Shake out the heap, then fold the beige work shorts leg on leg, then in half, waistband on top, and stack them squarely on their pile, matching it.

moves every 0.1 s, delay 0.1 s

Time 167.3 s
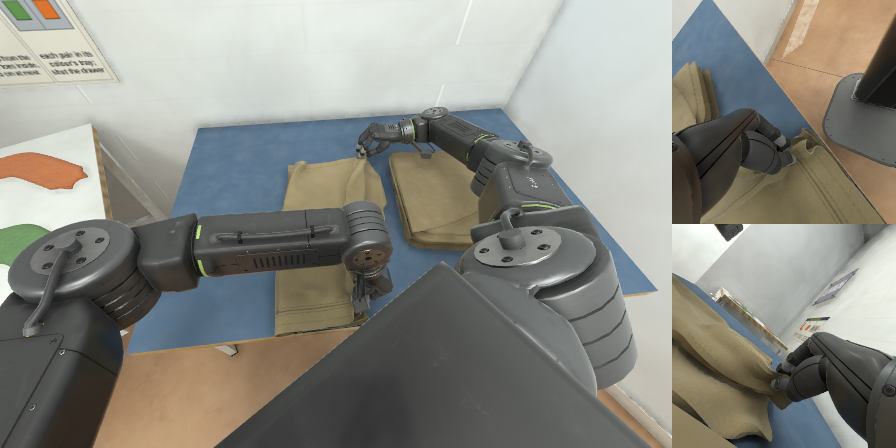C554 R521620390436577495424436494000t513531604i518542605m502541607r489538602l476540591e576579327 L513624291454589493412454487000t513467604i518455606m502456607r489462602l477460592e441566275 E463554

R504508497501500491500 L502506500
R503505498 L501504499
hold
hold
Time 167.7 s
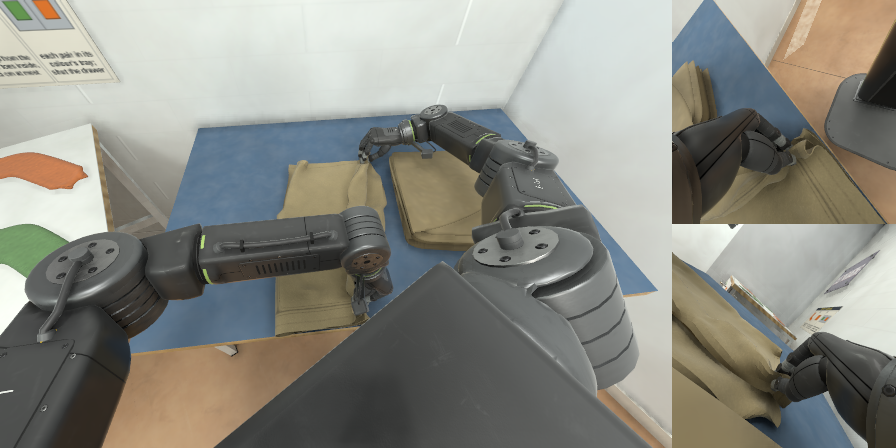C554 R523625390446584496416446494000t513531604i518542605m502541607r489538602l476540591e577579326 L514627291456590493411456487000t513467604i518455606m502456607r489462602l477460592e441570274 E463554

hold
Ri496474484
Rt505536479i497480489m502490493r500504501l499504501 Lt505464478i498522489m502511493r500496501l499497500
Rt501514493i499502499m501508499r499514502l498514502 Lt502487493i499501498m501495498r499487502l497487501
Rt500488500i500517501m500520499r499523501l499523501 Lt500513500i500484500m500479501r499478501l499478501
Rt499480501i499520500m501521499r501519500l501522499 Lt500521500i500481499m501483499r500480500l501478500
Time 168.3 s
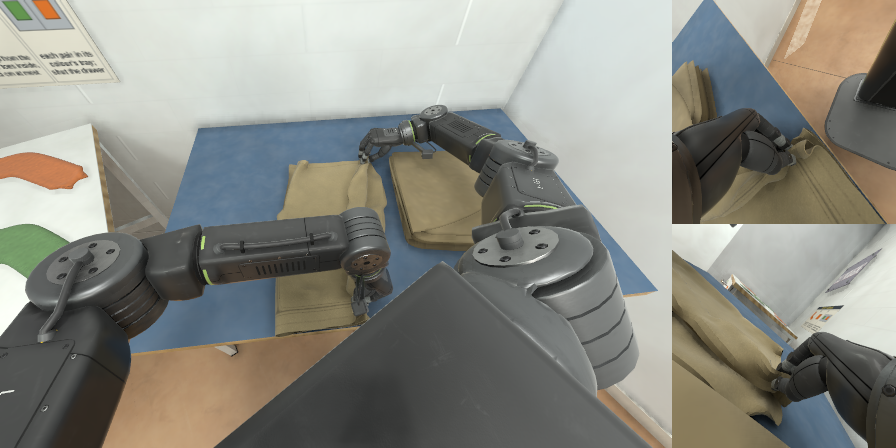C554 R523625390447584496416446494000t513531604i518543606m502542607r489541603l476542592e577579326 L514627291456590494411456487000t513467604i518455606m502456607r489460603l476458592e441570274 E463554

Rt499475501i499521498m501518498r501511499 Lt500526501i500481498m501484499r501488499l502486499
Rt500487500i500511498m501509499r501507499l502507499 Lt500514500i500491499m501493498r501492499l501493499
Rt500497500i500503500m500503500 Lt500504500
Li500501500
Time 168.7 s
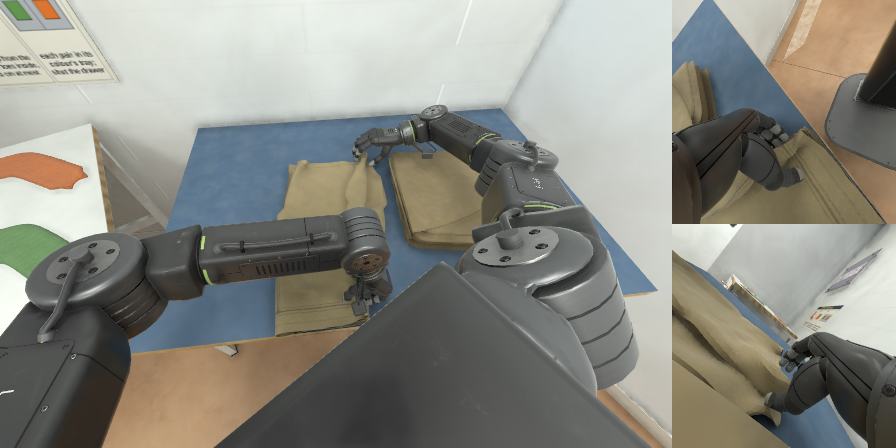C554 R524625390447584496416446494042t513512604i517566605m504566605r489563603l476566592e577579326 L514627291456590494411456487041t513488604i518434605m503435605r489437603l476434592e441570274 E463554

Li500501500
Rr500501500 Lt500499500
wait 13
R500497498 L500498499
R501494499 L501496499
R502491499 L502492499
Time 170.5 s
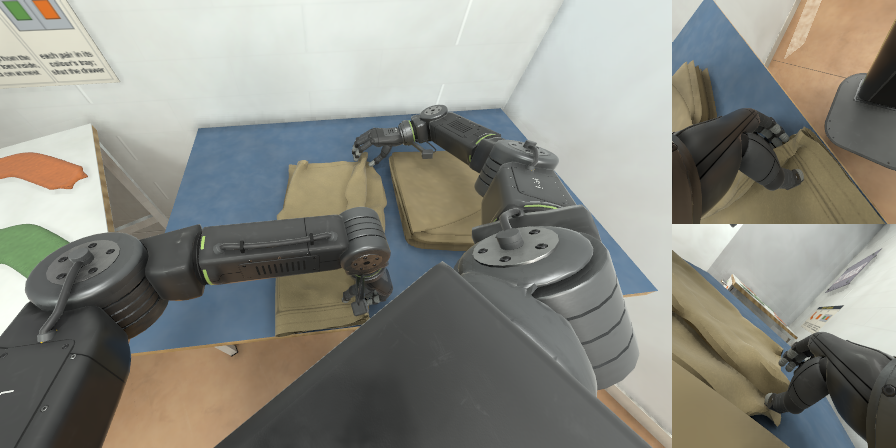C554 R523625390447584496416446494040t513513604i517566606m503566605r489566602l477568592e577579326 L514627291456590494411456487041t513487604i518434605m503434605r489434603l476433592e441570274 E463554

R503487499 L504488499
R504483499 L504484499
R505479498 L504481499
R505477498 L503478499e504483504
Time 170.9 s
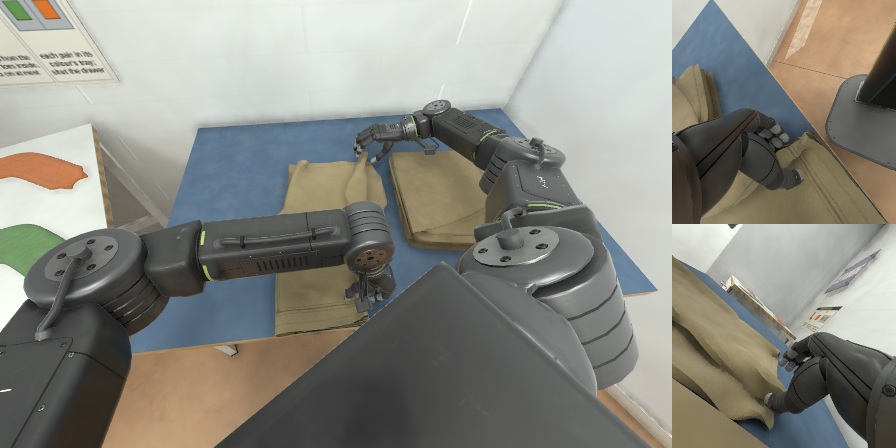C554 R524621390447585496416447494040t513513604i517566606m503566605r489566602l477568592e579577326 L515624291456590494411456487041t513487604i518434605m503434605r489434603l476433592e441568274 E463554

R504476498500500499500 L501477499e501476504
R503478497501500496500 L498476499501498497500e494478502
R500480494501500492500 L493477498502495494500e484485498
R497482489501500487500 L484478498503491490500e469484493
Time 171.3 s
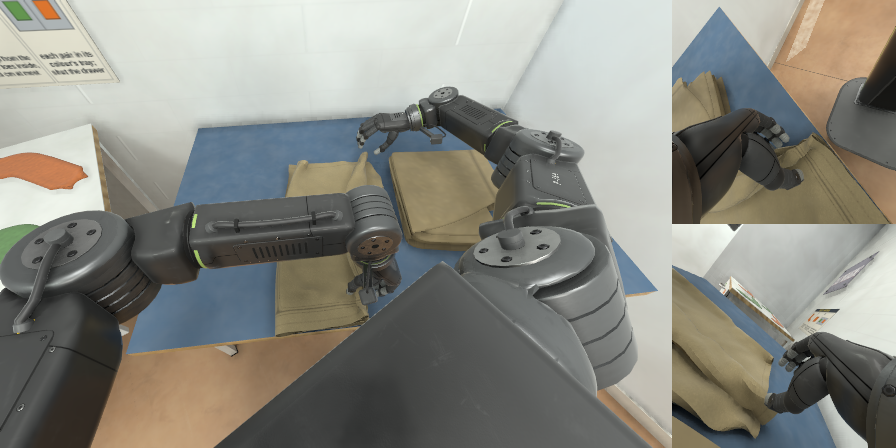C554 R526613390448585496415448494040t513513604i517566606m503566605r489566602l477568592e583573325 L515616291457590494411457486041t513487604i518434605m503434605r489434603l476433592e441561275 E463554

R495483483501500484500 L474478497503489488500e456484487
R494485476502500482500 L464479496503488487500e449489481
R493487472502500482500 L458481496503488487500e444497474
R493489470502500482500 L455486496504488487500
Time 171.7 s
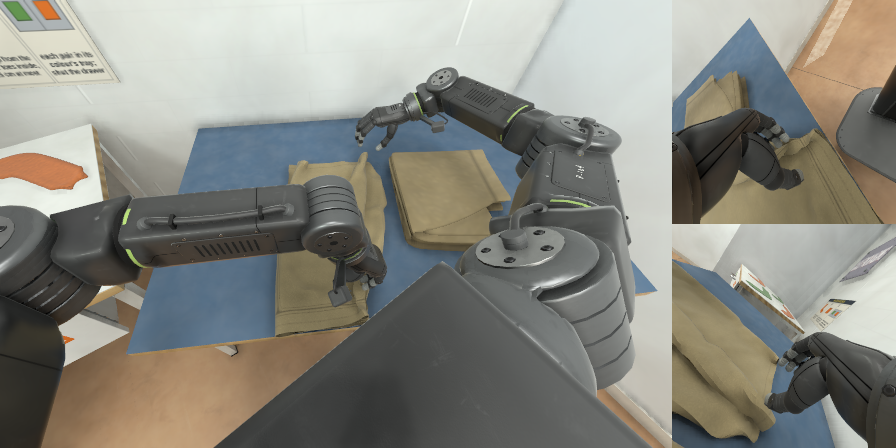C554 R525608385464593497407464493040t513513604i517566606m503566605r489566602l477568592e589565323 L508609291470595493408470474041t513487604i518434605m503434605r489434603l476433592e427556272 E463554

R493492470502500482500 L455489497504488487500
R493495471502500482500 L457494498503488490500
R492497473501499482500 L459497498503488492500
R492499474501499483500 L460499498503489495500e466513464
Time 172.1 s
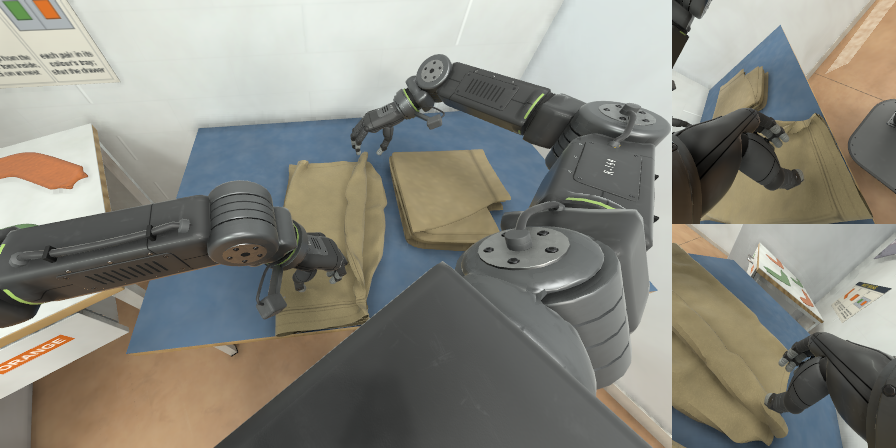C554 R524606375486599500401486493040t513513604i517566606m503566605r489566602l477568592e594559319 L493604291487599494410485459041t513487604i518434605m503434605r489434603l476433592e408558260 E463554

R491500474501500483500 L460500498503489496500
R491501473502500483500 L459500499503489496500
R491501473502500483500 L460500499502489496500
R491502475502500485500 L462500499502490496500
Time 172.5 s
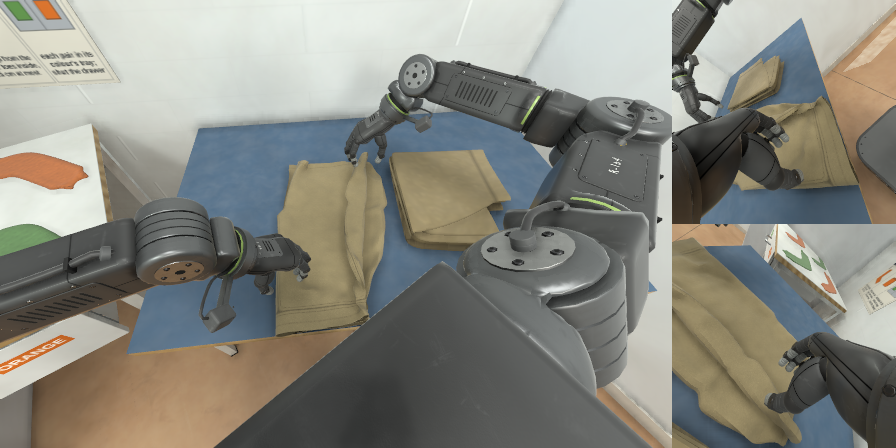C554 R521606367508600501401508492040t513513604i517566606m503566605r489566602l477568592e594558319 L480605291494600497416493447041t513487604i518434605m503434605r489434603l476433592e396563246 E463554

R492503478501500486500 L466500499502491497500
R493503481501500489500 L472500499502492498500
R494503484500500491500 L478500499502494498500
R496502488500500494500 L484500499501496499500
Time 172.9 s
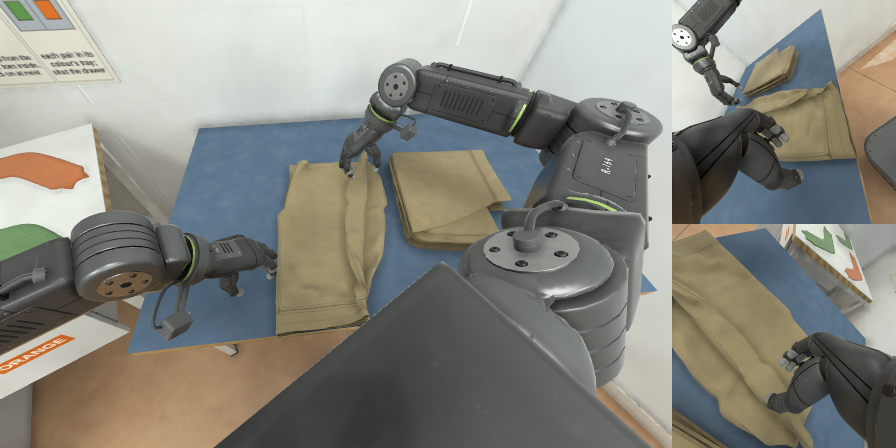C554 R519608359525597503404525493040t513513604i517566606m503566605r489566602l477568592e592559321 L468605291498600499422498437041t513487604i518434605m503434605r489434603l476433592e389564235 E463554

R497502492500500496500 L490499499501497499500
L495499499
hold
hold
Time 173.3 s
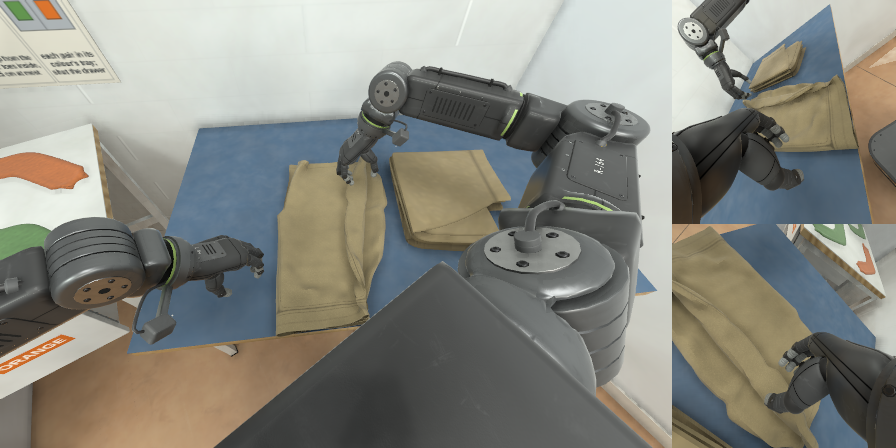C554 R518608356531595503405531493040t513513604i517566606m503566605r489566602l477568592e591560322 L463605291500600500425500434041t513487604i518434605m503434605r489434603l476433592e387564230 E463554

hold
R499499497t500495500i500505500m500505500r500505500l500505500
R499499496t500489500i500511500m500511500r500511500l500508500
R497499493500501499500t500484500i500516500m500515500r500515500l500511498
R496500490t500483499i500517499m500517500r500517500l500512496
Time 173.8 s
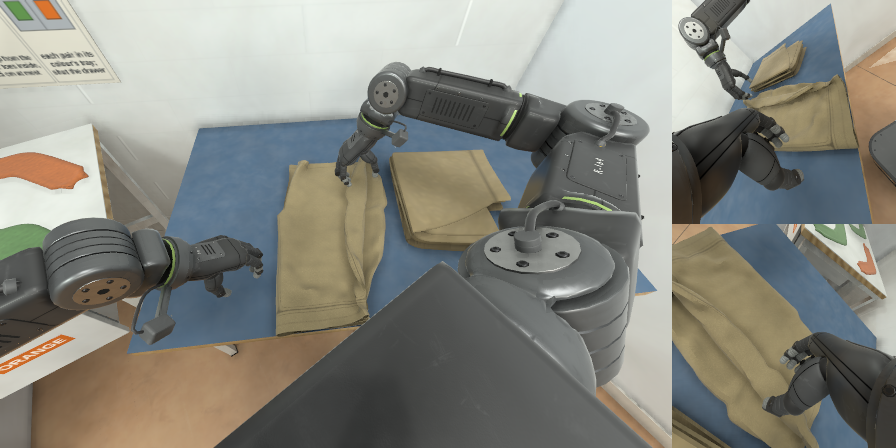C554 R518609356531595503405531493055t512506605i517573606m503574605r489574603l477575592e591560322 L463605291500600500425500434041t513487604i518434605m503434605r489434603l476433592e387564230 E463554

R493501487500502499500t500486498i500513498m500513499l500512494
R492502485500502499500t500492499m500508500r500508499l500507496
R492503484500503499500l500505497
R492504484500503499500m500501500
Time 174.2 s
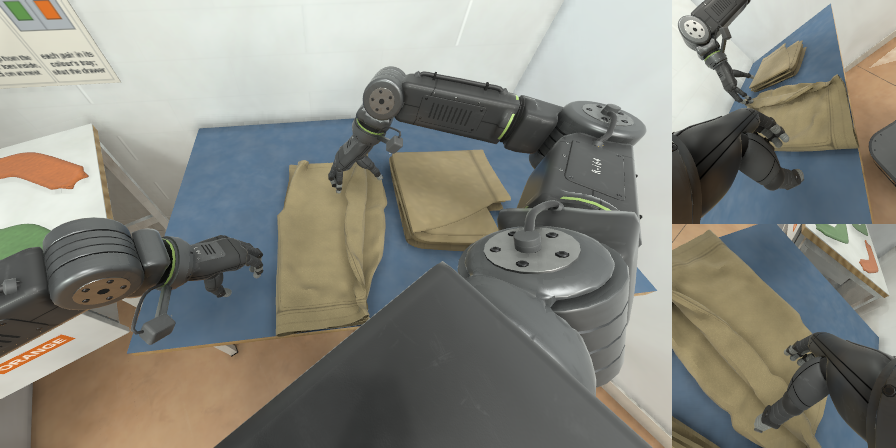C554 R516609351532595502406532495081t512490603i517588605m503589605r489589602l477585587e590561323 L463605291500600500425500434041t513487604i518434605m503434605r489434603l476433592e387564230 E463554

R493506486500503499500
R495507489500502499500
R497507492500502499500l499502499
R498507494
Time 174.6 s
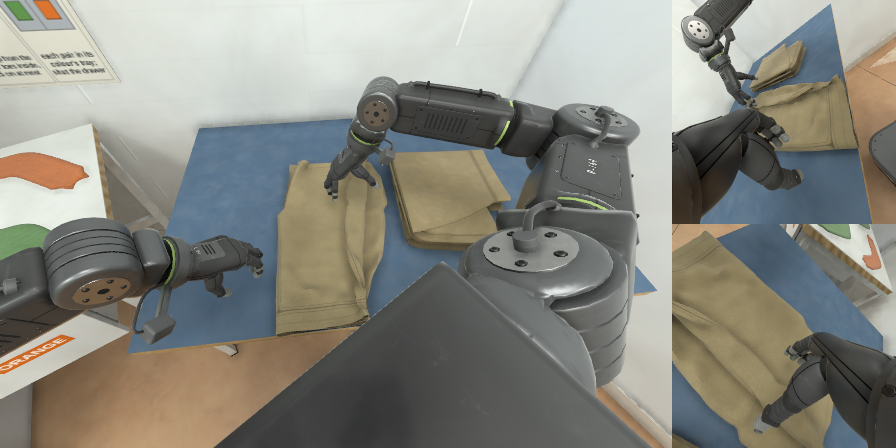C554 R514612347534594501406534498081t512490603i517588605m503589605r489590602l477586587e590562323 L463605291500600500425500434041t513487604i518434605m503434605r489434603l476433592e387564230 E463554

R499509496
R499511497
R500513497
R500514497
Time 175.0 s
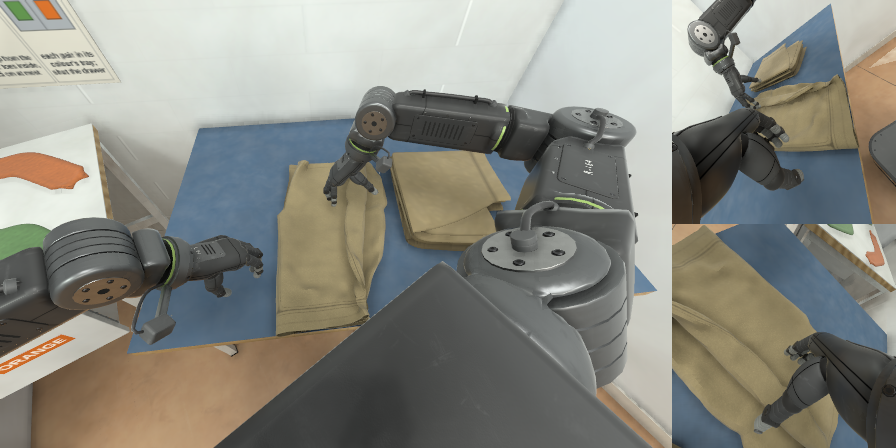C554 R513615346534594500406534499081t512490603i517588605m503589605r489590602l476588586e590563323 L463605291500600500425500434041t513487604i518434605m503434605r489434603l476433592e387564230 E463554

R500515498
R500515498
R501514498
R500512499
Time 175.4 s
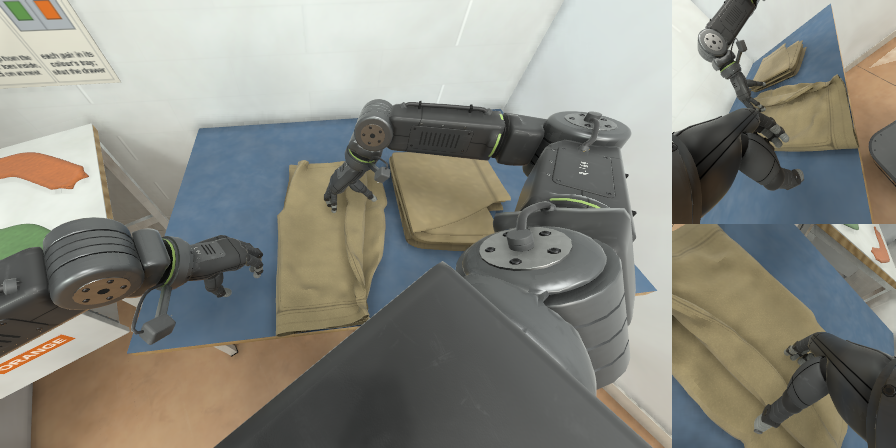C554 R513621346534594500406534499081t512490603i517588605m503589605r489590602l476588586e589564323 L463605291500600500425500434041t513487604i518434605m503434605r489434603l476433592e387564230 E463554

R500509499
R500506499
hold
hold
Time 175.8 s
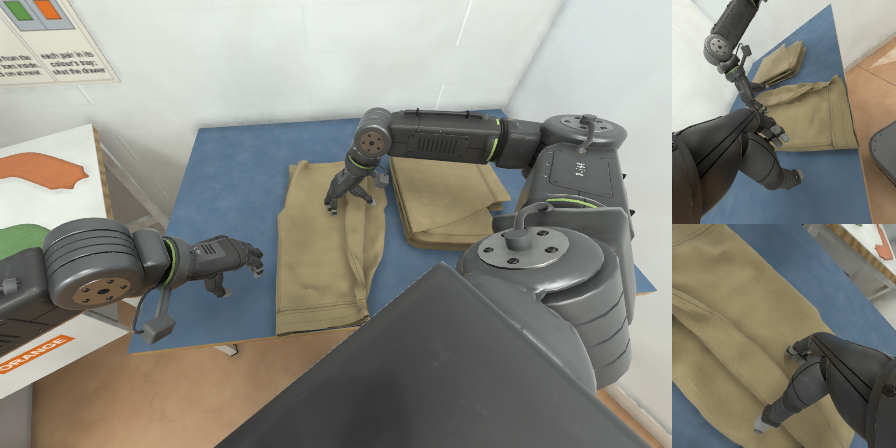C554 R513624346534594500406534499081t512490603i517588605m503589605r489590602l476588586e589565323 L463605291500600500425500434041t513487604i518434605m503434605r489434603l476433592e387564230 E463554

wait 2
R501500499500500499500
R503501499
R505502499
R507502500500501499500
